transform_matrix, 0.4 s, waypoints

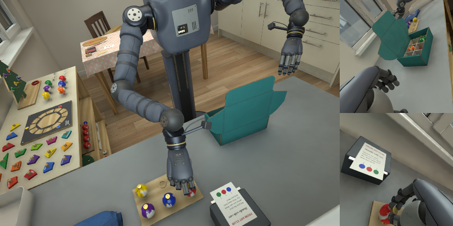R 692 -299 826, 7 -2 -100, 95 -31 7, 9, tips 15 33 124, 24 54 125, 6 59 125, -10 40 65, -21 39 59. L 424 313 906, 11 -14 -98, -63 76 -17, 50, tips 15 -14 124, 22 -80 125, 4 -79 125, -13 -80 121, -28 -82 109. Base. Camera 997 -373 1410, -74 17 -65, 36 92 -17
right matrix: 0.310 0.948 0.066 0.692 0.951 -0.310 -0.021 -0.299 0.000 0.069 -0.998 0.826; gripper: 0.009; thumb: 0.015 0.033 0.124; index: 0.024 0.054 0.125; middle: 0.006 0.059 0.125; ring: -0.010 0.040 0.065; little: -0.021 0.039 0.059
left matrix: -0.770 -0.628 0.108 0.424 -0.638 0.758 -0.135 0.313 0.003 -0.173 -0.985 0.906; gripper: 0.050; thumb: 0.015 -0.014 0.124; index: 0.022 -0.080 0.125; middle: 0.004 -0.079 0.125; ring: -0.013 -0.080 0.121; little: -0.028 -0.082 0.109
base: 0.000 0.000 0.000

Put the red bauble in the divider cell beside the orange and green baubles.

right matrix: 0.310 0.948 0.067 0.684 0.951 -0.310 -0.021 -0.296 0.001 0.070 -0.998 0.893; gripper: 0.000; thumb: 0.016 0.041 0.123; index: 0.023 0.051 0.124; middle: 0.006 0.055 0.124; ring: -0.010 0.040 0.060; little: -0.020 0.040 0.055
left index: 0.021 -0.080 0.125
